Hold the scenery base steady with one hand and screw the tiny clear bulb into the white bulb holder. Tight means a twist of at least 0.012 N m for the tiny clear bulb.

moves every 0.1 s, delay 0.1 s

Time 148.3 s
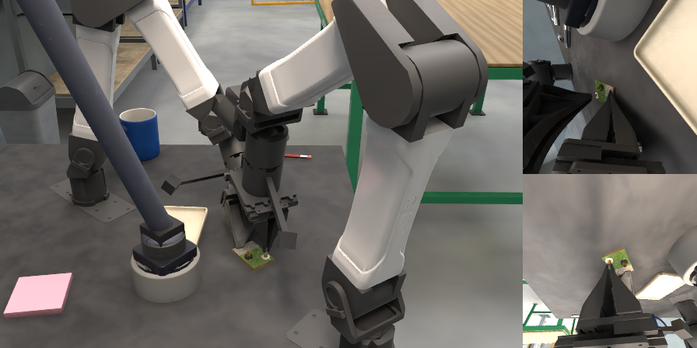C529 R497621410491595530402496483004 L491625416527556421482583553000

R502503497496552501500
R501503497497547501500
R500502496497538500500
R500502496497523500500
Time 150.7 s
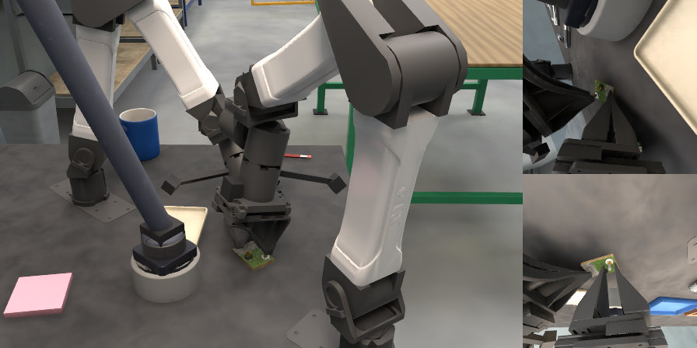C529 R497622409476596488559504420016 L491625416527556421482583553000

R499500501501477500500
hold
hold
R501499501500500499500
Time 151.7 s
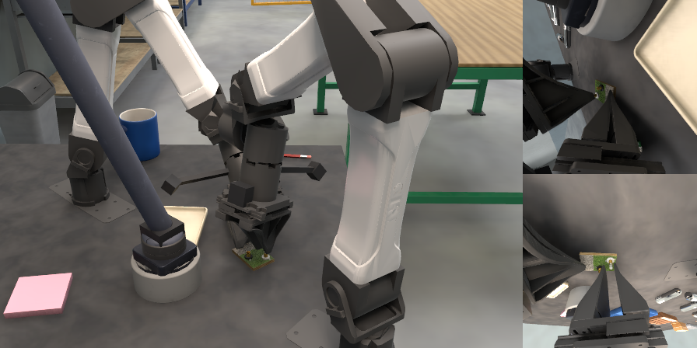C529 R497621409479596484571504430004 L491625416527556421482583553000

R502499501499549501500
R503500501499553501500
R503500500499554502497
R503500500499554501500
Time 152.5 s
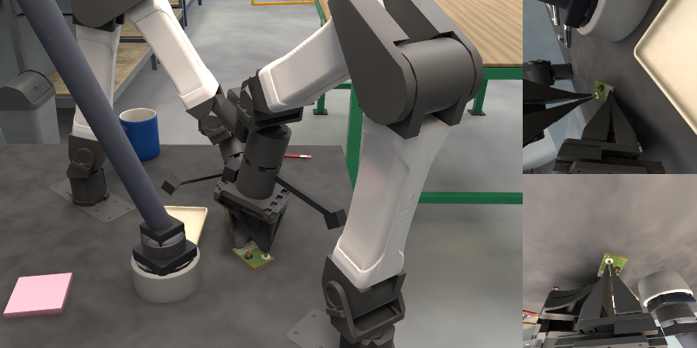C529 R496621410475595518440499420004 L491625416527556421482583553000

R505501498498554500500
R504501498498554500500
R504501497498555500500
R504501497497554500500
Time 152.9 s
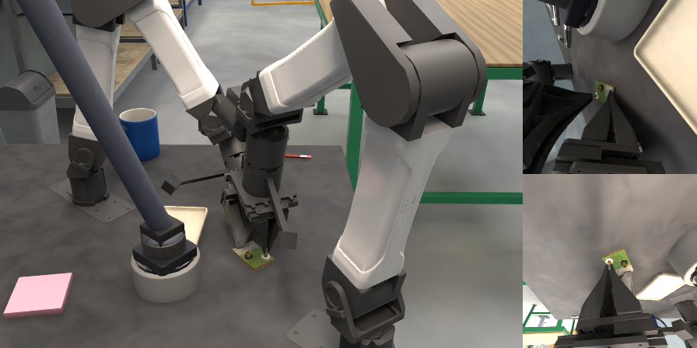C529 R497621410491595529402496483004 L491625416527556421482583553000

R504501497497552500500
R504501497496547500500
R503501497497538500500
R502501496498522499500
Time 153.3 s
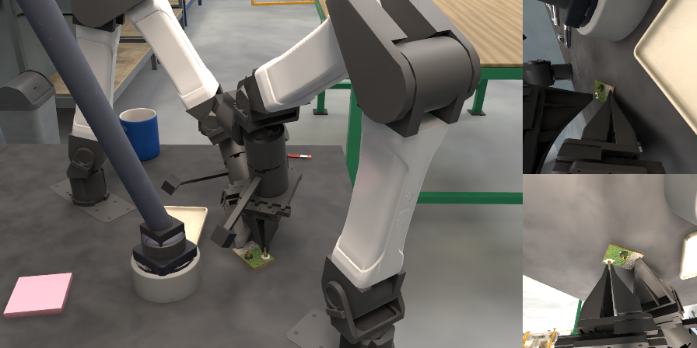C529 R497621410508596527413494549004 L491625416527556421482583553000

hold
hold
R502500497498500499500
hold
R502500497498498499512
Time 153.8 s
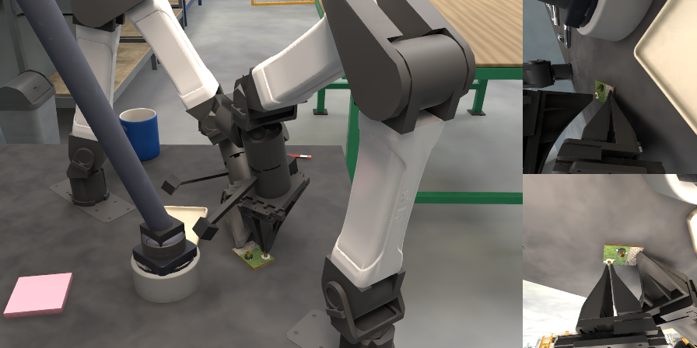C529 R497621410512596525421494561004 L491625416527556421482583553000

R502500497499486498500
R502500496499472498500
R501500498501460498500
R500500498501451498500
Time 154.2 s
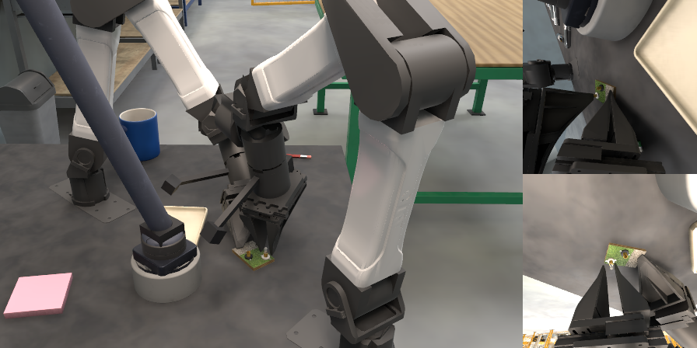C529 R498621410507596527408496538016 L491625416527556421482583553000

R501500499501447498500
R499500499501446499500
R499500499502446499500
R500500500502446499500
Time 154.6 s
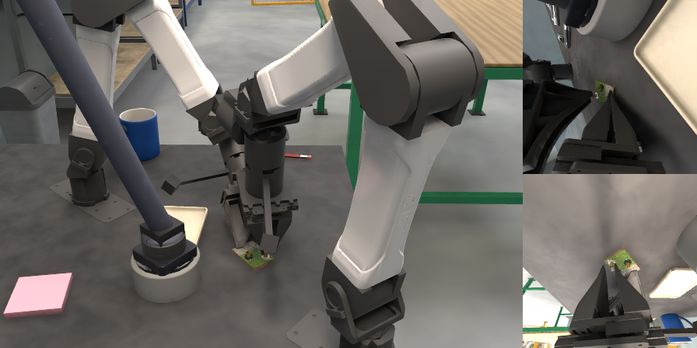C529 R498621410489596527406499467016 L491625416527556421482583553000

R501500500502446499500
R500500500501446499500
R500499499501446498500
R500499500501446498500
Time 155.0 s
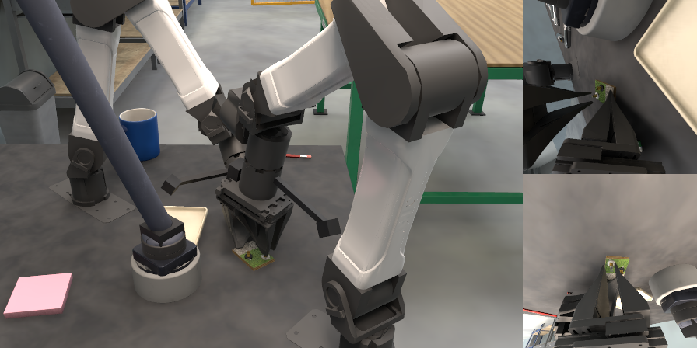C529 R498622409474595515454502411016 L491625416527556421482583553000

R500499501502446499500
R499499500501447499500
R499499500501447498500
R500500501502448498500
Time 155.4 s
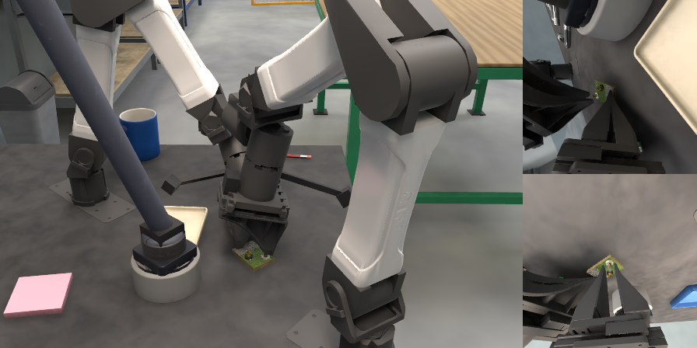C529 R498621409472596496527504404016 L491625416527556421482583553000

R501500501501453499500
R499500500501462499500
R499499501501478500500
R500499501501492500500
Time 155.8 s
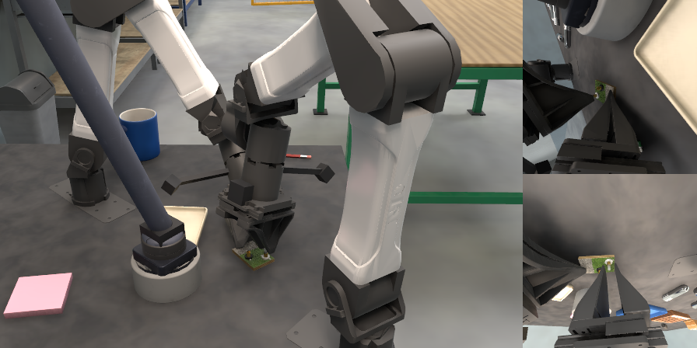C529 R498621409480597483577505436016 L491625416527556421482583553000

R500500501
hold
R500499500500502500490
R500499500499513500500
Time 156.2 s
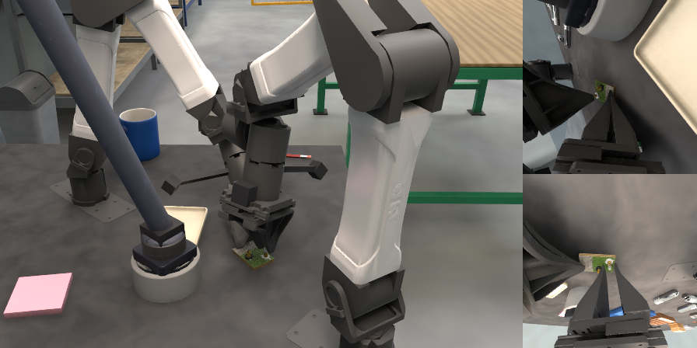C529 R498621409480597483579505438016 L491625416527556421482583553000

R500499501499527500500
R501500500499540500500
R502500501499550501500
R501500500499554502500
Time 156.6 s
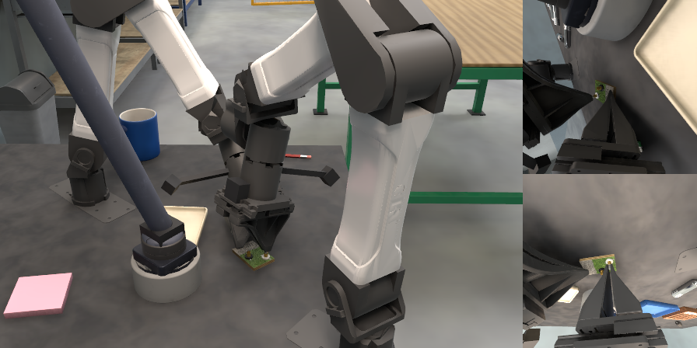C529 R497621410474596491547504412004 L491625416527556421482583553000

R500500499498554502500
R502501500498554502500
R502501499498555501500
R501501499498554501500
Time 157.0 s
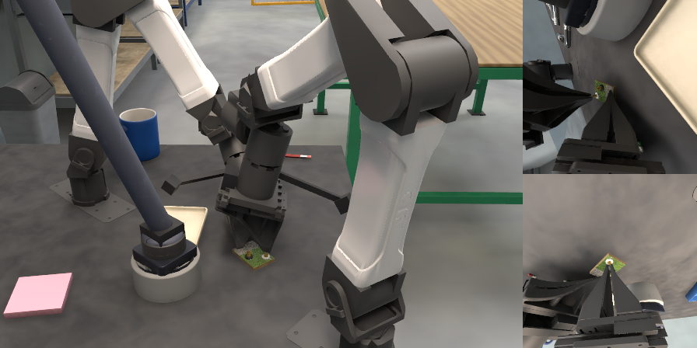C529 R497621410471595510474502403004 L491625416527556421482583553000

R502501499498555501500
R503501499498554500500
R503502499498555500500
R503502499498555500500
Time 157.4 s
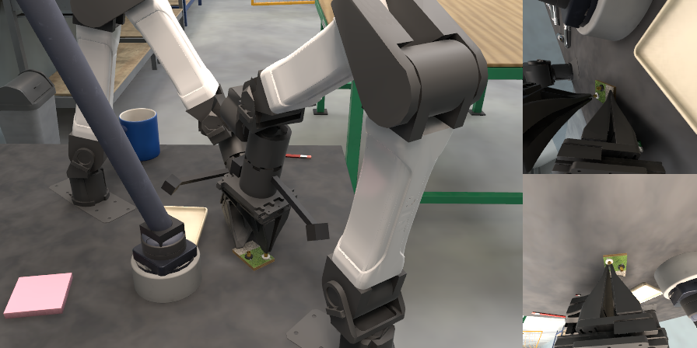C529 R497621410482595525415498447004 L491625416527556421482583553000

R503502499498554500500
R503502499498554500500
R503502498497553500500
R503502498497547500500
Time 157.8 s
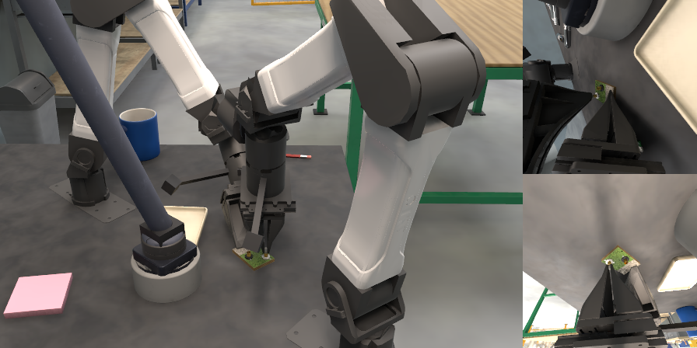C529 R497621410500596529402494520004 L491625416527556421482583553000

R503501498498538499500
R503501498498523499500
hold
hold
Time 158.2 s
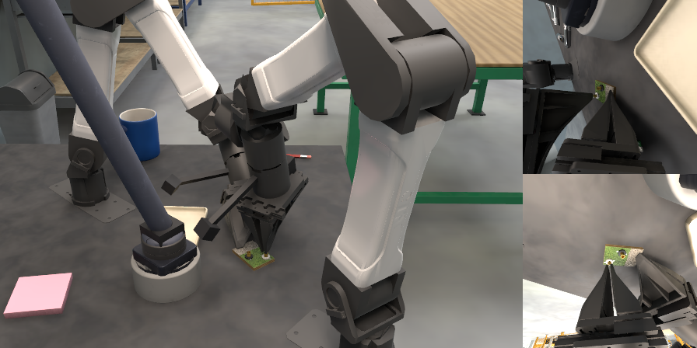C529 R497621410511596524421494560004 L491625416527556421482583553000

R502501497500486498512
R502501497500472497500
R503501497501459497500
R502500498501451498500
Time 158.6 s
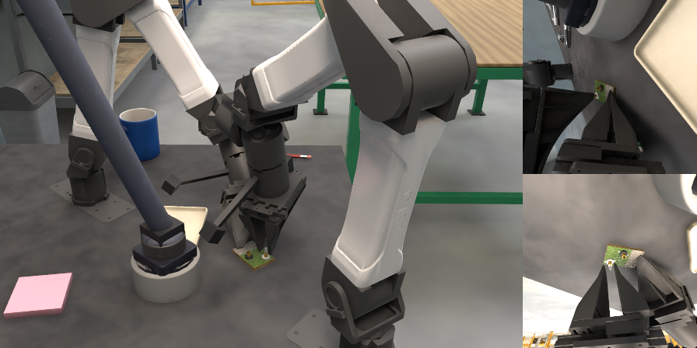C529 R497621410507596527408496539016 L491625416527556421482583553000

R500500498501446498500
R499500499502445498500
R500500499502446499500
R501500499502446499500
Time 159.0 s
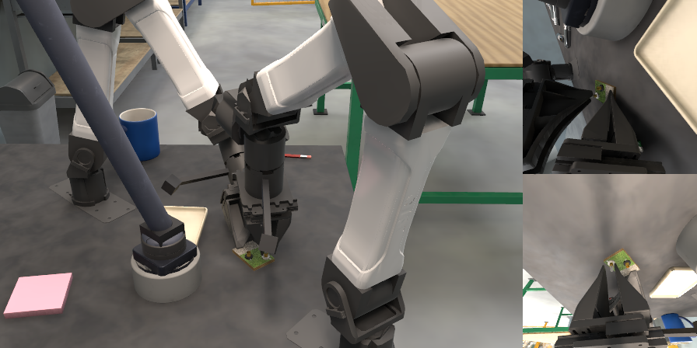C529 R497621409489595528406499467016 L491625416527556421482583553000

R500500500501446499500
R500500500501445499500
R500499500502445498500
R499499500502446498500
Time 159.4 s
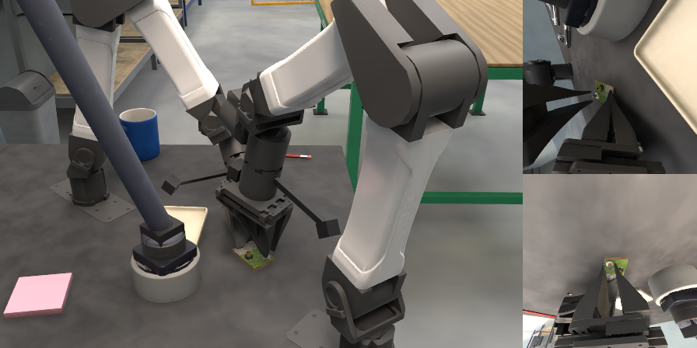C529 R498622409474595515454501411016 L491625416527556421482583553000

R499499501502446499500
R499499500501445499500
R500499500501446498500
R500499500501448498500
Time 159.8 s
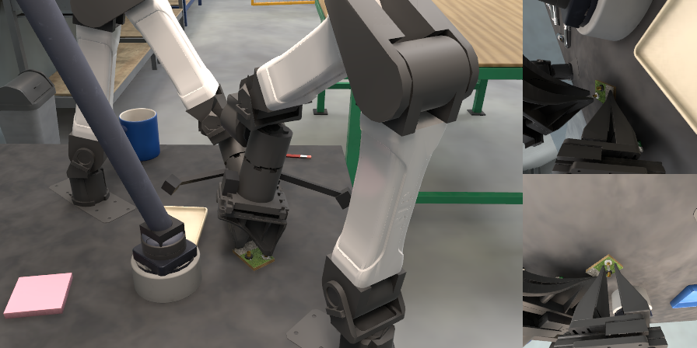C529 R498621409472596496528504404016 L491625416527556421482583553000

R500499501501454499500
R499499501501463499500
R499500501501478499500
R500500501501492500500
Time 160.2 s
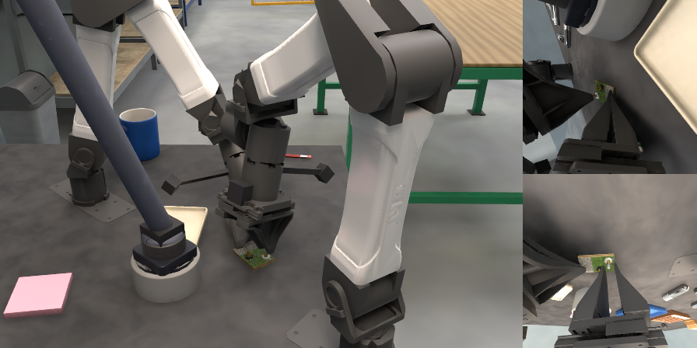C529 R497621409480597483577504436016 L491625416527556421482583553000

hold
hold
R500500500499513500490
R501500500499528500500
